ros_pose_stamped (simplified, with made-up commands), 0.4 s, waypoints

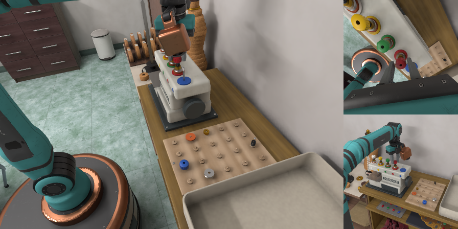R 593 -104 227, 0 0 -100, 76 -65 0, 34. Camera 300 -634 530, 32 67 -67, 87 -49 -8
pose: {position: {x: 0.5930, y: -0.1039, z: 0.2273}, orientation: {x: -0.908, y: -0.419, z: -0.001, w: 0.001}}
gripper: {position: 0.0338}

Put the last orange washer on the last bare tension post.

pose: {position: {x: 0.5927, y: -0.1055, z: 0.2392}, orientation: {x: -0.909, y: -0.416, z: -0.001, w: 0.001}}
